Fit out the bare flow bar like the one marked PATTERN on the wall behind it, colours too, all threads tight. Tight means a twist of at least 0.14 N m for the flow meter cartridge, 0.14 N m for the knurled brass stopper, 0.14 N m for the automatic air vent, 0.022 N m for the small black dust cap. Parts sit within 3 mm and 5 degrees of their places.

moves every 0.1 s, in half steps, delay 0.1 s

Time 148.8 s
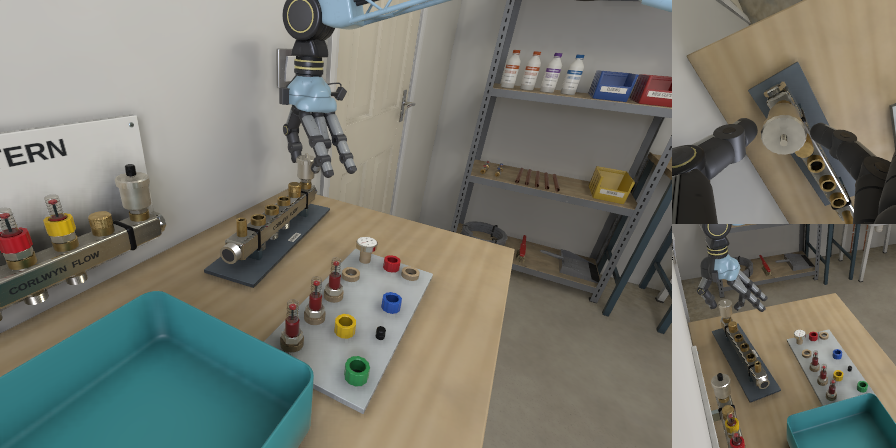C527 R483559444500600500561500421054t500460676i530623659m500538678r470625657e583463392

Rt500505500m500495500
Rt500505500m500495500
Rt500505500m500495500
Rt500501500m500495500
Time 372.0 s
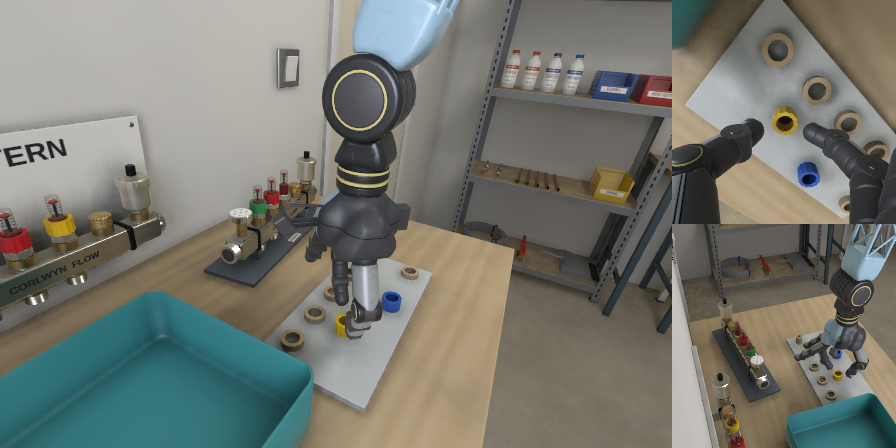C527 R506582344500600500475500597041t500467676i530622659m500531678r470622659e549407325

R502514499
hold
hold
Rt500502500i500503497m500499500r500503498
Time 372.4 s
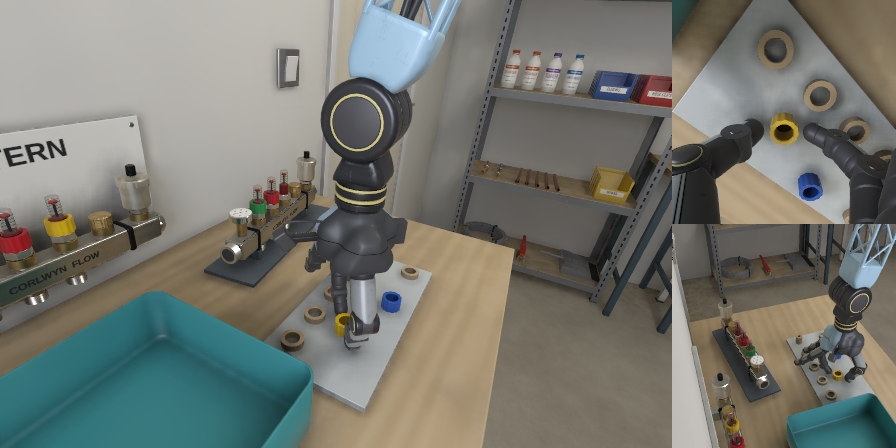C527 R506586344500600500476500597041t500467676i530622659m500531678r470622659e546410326

Rt500505500m500496500
hold
Rt500505500i500503497m500496500
Rt500505500m500496500
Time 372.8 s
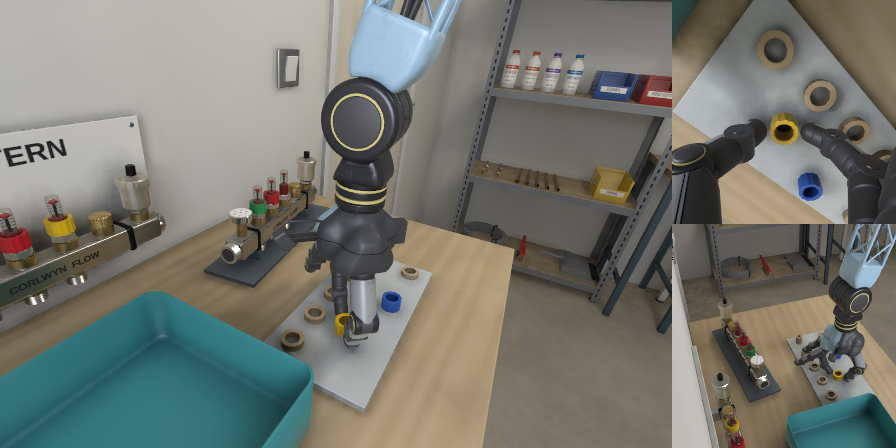C527 R506586344500600500476500597033t500471676i530621660m500527678r470624657e546410326

Rt500505500m500496500
Rt500505500m500496500
Rt500502499m500497499
Rt500505498i500501499m500490497r500495504
Rt500509496i500497502m500483494r500493506
Rt500510496i500493505m500483494r500493506
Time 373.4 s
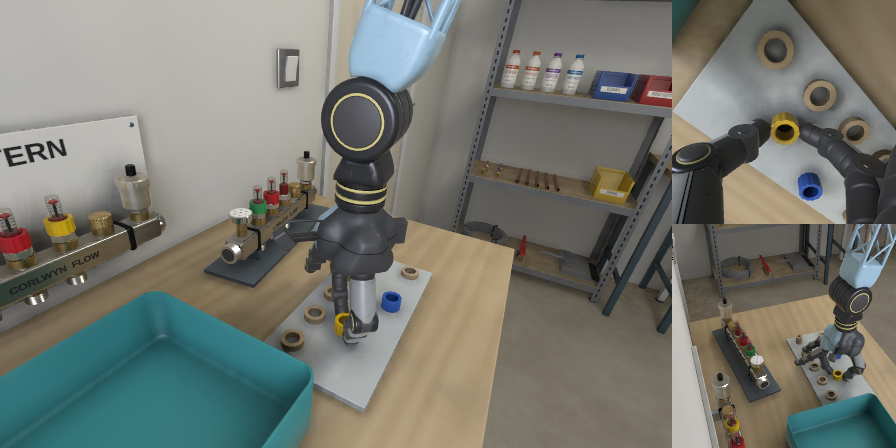C527 R506586344500600500476500597027t500474676i530620661m500525678r470624657e546409326

Rt500511496i500493505m500483494r500492506
Rt500511497i500496503m500483494r500492506
Ri500499500r500492506
Ri500501499r500492505
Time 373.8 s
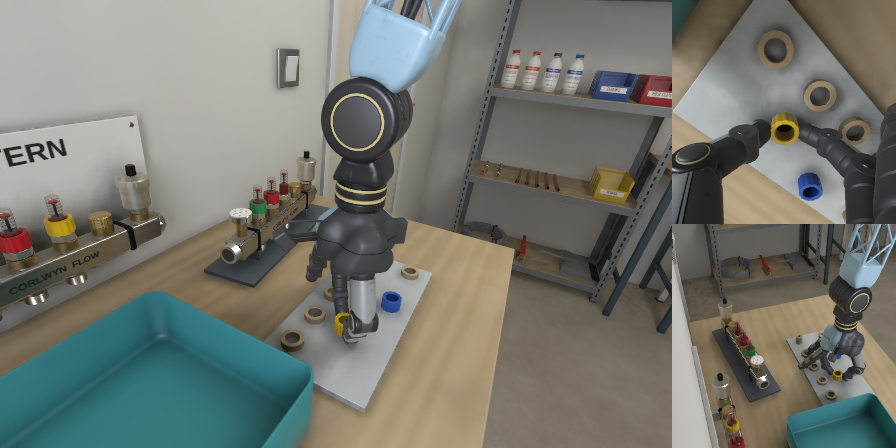C527 R506586344500600500476500597025t500475675i530608670m500524678r470614665e546409326

R500498500i500501499r500492505
R500488500r500492505
R498476501r500492505
R498456507500498500500r500492504
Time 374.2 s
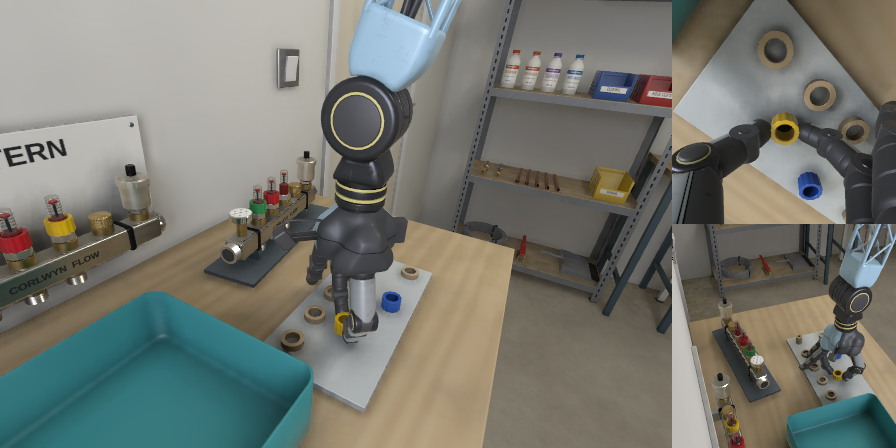C527 R506585344500600500476500597025t500475675i530603673m500524678r470605671e547409326

R494442515
R485430536500496500500
R476428556500496500500r500497501
R470434571500496500500
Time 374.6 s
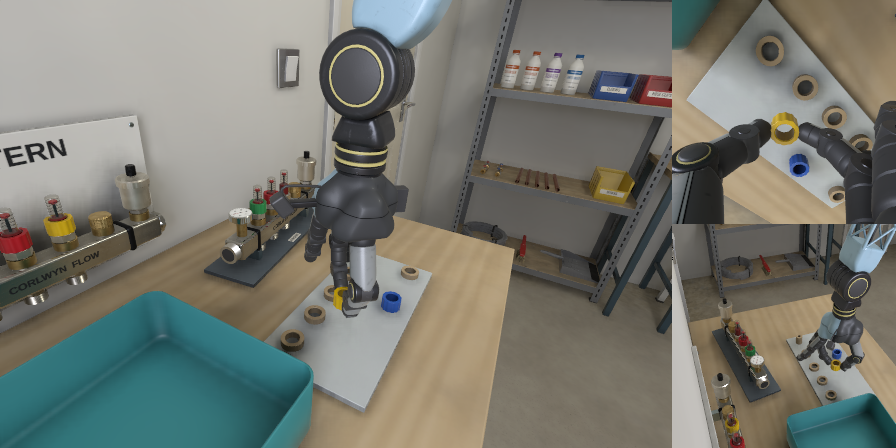C527 R505574348500600500474499597025t500475675i530603673m500524678r470597675e554403324

R467442579499496498500
R464448582499496498500
R462454583500496500500e516510536
R463460585500496500500e511514538
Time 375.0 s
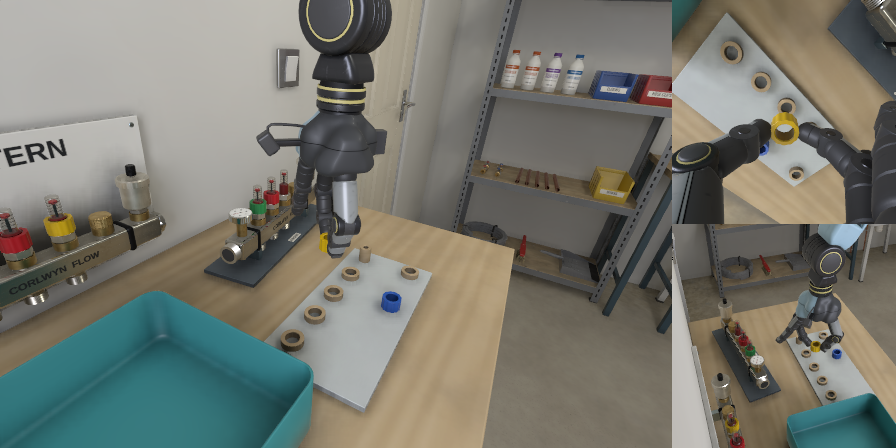C527 R498561363500600500471500596025t500475675i530603673m500524678r470595676e560401328

R464462589500496500500
R461466591501494502500
R460470590501494502500
R461474591
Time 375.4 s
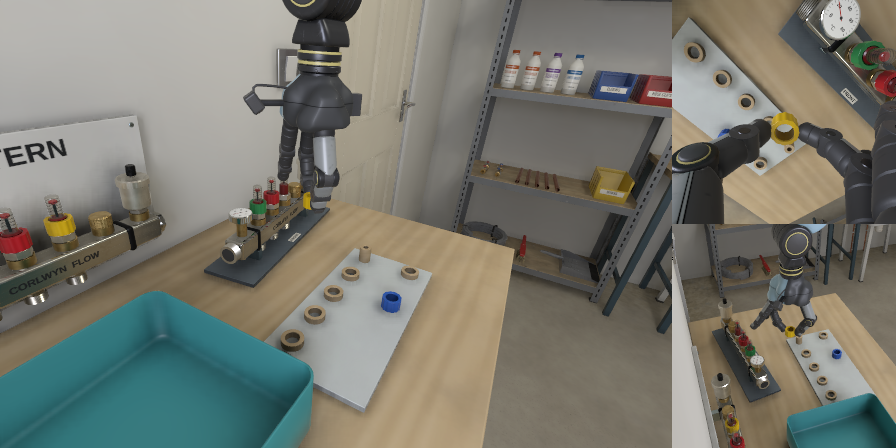C527 R490553381500600500468500595025t500475675i530603673m500524678r470595676e561405336

R461478591500496500500
R460482593500496500500
R459484591501496502500
R463492585501496502500
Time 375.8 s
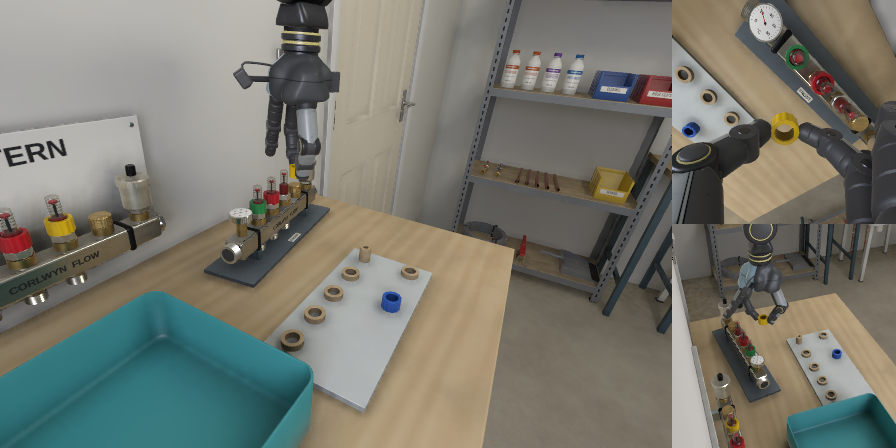C527 R482548401500600499465501594025t500475675i530603673m500524678r470595676e559413345

R470500574
R478512555503498500500
R482518535503498500500
R491512515
